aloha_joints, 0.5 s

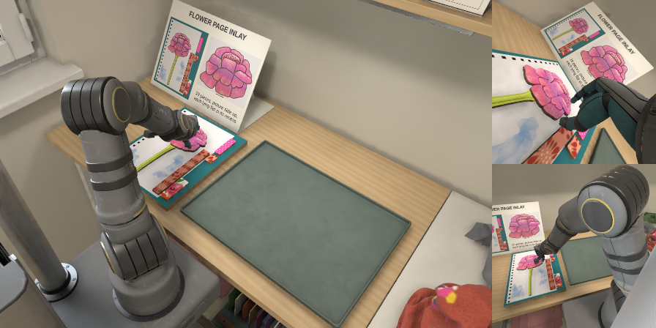R joints -73 17 -40 128 -13 -9 27, 437 252 67, 16 9 -98, 88 43 19, 21, tips 12 16 104, 13 63 105, 6 36 61. Torso joints 446. Base. Camera -141 -419 845, 55 44 -71, 64 -77 1
[-1.268, 0.296, -0.704, 2.238, -0.229, -0.155, 0.466, 0.26, 0.012, 0.016, 0.104, 0.013, 0.063, 0.105, 0.006, 0.036, 0.061, 0.446, 0.000, 0.000, 0.000]

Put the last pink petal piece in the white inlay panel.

[-0.864, 0.066, -0.377, 2.288, -0.376, 0.011, 0.428, 0.50, 0.013, 0.003, 0.104, 0.013, 0.076, 0.105, 0.006, 0.036, 0.062, 0.446, 0.000, 0.000, 0.000]
